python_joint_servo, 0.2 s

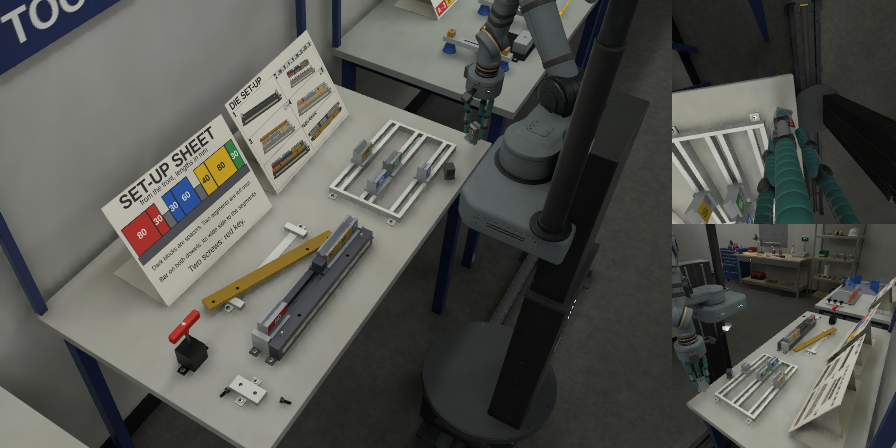R joints 95 -65 39 129 -3 14 21, 297 -304 946, 0 0 -100, -83 -56 0, 35. Torso joints 883. Base. Camera -221 1310 2295, 36 -58 -73, -85 -53 0
arm.servo_j([1.662, -1.129, 0.678, 2.255, -0.053, 0.241, 0.375])
arm.gripper.move(0.035)
torso.move(0.883)
base.move(0.000, 0.000, 0.000)

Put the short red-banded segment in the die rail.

arm.servo_j([1.606, -1.110, 0.495, 2.278, -0.105, 0.428, 0.333])
arm.gripper.move(0.025)
